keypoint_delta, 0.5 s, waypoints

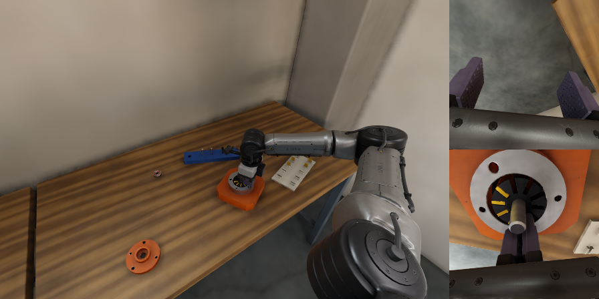R 88 585 515, 0 100 0, 47 0 88, 3. L -366 359 -72, 0 100 0, 26 0 97, 94. Base. Head -75 40. Camera 1517, 0 65 76, 100 0 0

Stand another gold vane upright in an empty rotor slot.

R500500500493501486507500513 L500500500
